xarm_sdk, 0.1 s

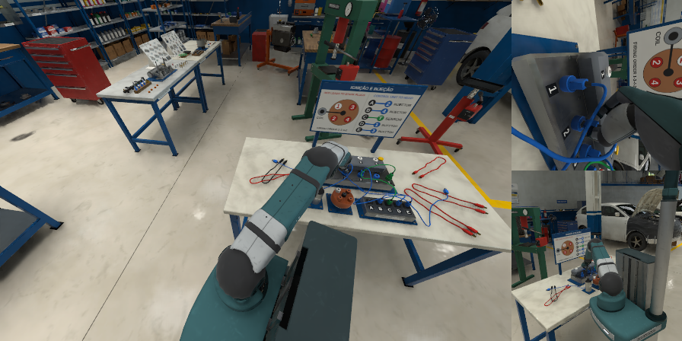R -179 -745 905, -58 -22 -78, 41 -91 -5, 4, tips 16 35 123, 15 61 125, 6 46 62. Base. Head -65 46. Camera -26 101 1626, 29 -62 -72, -90 -43 0
arm.set_servo_cartesian([-178.5, -745.5, 904.7, -176.6, 38.3, 26.6])
arm.set_gripper_position(32)
arm.move_thumb(16.5, 34.7, 123.5)
arm.move_index(15.3, 61.1, 125.2)
arm.move_middle(6.4, 45.6, 62.1)
base.move(0.0, 0.0, 0.0)
head.move(-64.7, 46.4)

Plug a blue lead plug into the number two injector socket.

arm.set_servo_cartesian([-178.5, -743.3, 897.6, -176.3, 38.2, 26.7])
arm.set_gripper_position(0)
arm.move_thumb(19.5, 62.7, 111.5)
arm.move_index(21.4, 31.1, 111.2)
arm.move_middle(6.3, 45.7, 62.1)
